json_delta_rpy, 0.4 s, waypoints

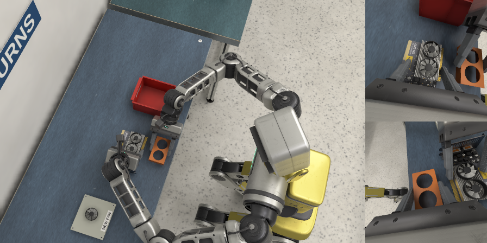R 428 12 28, -1 71 -70, 100 3 1, 58. L 535 46 18, 2 -63 -78, -100 -3 0, 75. Base. Camera 275 449 1377, 8 -39 -92, -94 -32 6

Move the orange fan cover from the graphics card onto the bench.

{"right": {"position": {"x": 2.7, "y": 4.2, "z": -13.3}, "rotation": {"roll": -0.1, "pitch": 0.2, "yaw": 0.0}, "grip": 0.66}, "left": {"position": {"x": -1.6, "y": 1.9, "z": -26.7}, "rotation": {"roll": 2.4, "pitch": 0.4, "yaw": 0.0}}, "base": {"forward": -0.1, "left": 0.0, "turn_left": 0.0}}
